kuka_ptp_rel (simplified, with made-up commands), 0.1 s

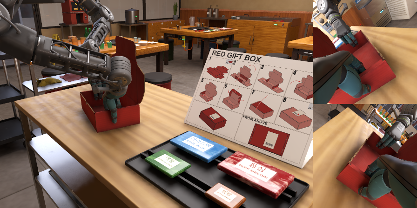R joints -38 45 6 107 81 -72 -109, 225 -358 861, 9 0 -100, -21 98 -1, 7, tips 17 37 125, 23 58 123, 6 59 123, -10 43 54. L joints 45 17 -115 108 4 -44 47, 179 -120 865, 4 -5 -100, -20 98 -6, 6, tips 15 -35 124, 23 -55 124, 6 -56 123, -11 -44 56. Torso joints 529. Base. Camera 156 -1241 1262, 23 90 -37, 97 -25 -1

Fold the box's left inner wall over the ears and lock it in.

R: GRIP(0.0)
L: PTP_REL {A1 -0.47, A2 -0.04, A3 -0.03, A4 -0.68, A5 -0.46, A6 0.46, A7 0.06}
L: GRIP(0.0)
